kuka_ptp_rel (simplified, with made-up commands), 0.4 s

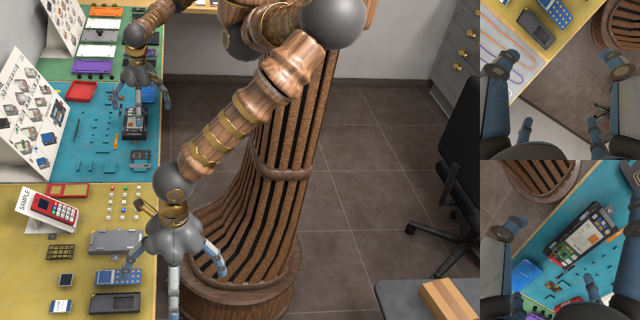R joints 66 59 -115 138 53 -98 76, 391 -175 895, -3 0 -100, 100 0 -3, 171, tips 0 -95 183, 146 0 157, 0 96 182, -146 0 158. L joints 107 124 -133 122 -75 39 -95, 262 686 1020, 0 0 -100, 0 -100 0, 195, tips 0 110 179, 110 0 179, 0 -110 179, -110 0 179. Torso joints 416. Base. Camera 255 1367 1937, -13 -76 -64, -99 9 9

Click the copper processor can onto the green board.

R: GRIP(195.4)
R: SET_thumb({thumb_x 0.0, thumb_y -3.2, thumb_z -0.9})
R: SET_middle({middle_x 0.0, middle_y 3.1, middle_z -0.5})
